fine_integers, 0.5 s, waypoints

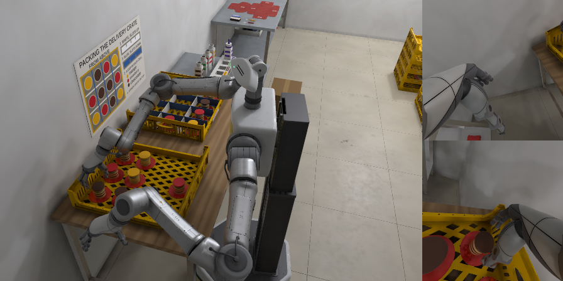R 729 109 865, 0 0 -100, 75 67 0, 79, tips 11 3 134, 26 98 136, 7 99 135, -11 43 71. L 506 522 1030, 0 0 -100, -99 -17 0, 104, tips 9 10 133, 25 -112 135, 6 -113 135, -11 -113 131. Base. Camera 106 1168 2032, 7 -77 -63, -99 -11 2
72899,10863,86499,-12827,-28673,-28,7918,1082,316,13392,2609,9816,13553,735,9891,13509,-1069,4326,7144,50593,52222,103027,24035,-20210,-8,10370,877,993,13309,2490,-11246,13485,648,-11258,13531,-1138,-11328,13128,0,0,0

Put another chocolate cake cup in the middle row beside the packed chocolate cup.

72901,10892,83497,-12699,-28723,-4,6699,1216,926,13393,2606,9057,13552,661,9085,13510,-1074,4384,7136,50588,52255,103012,24033,-20208,-14,10370,877,990,13309,2490,-11246,13484,648,-11256,13531,-1138,-11327,13128,12,3,4
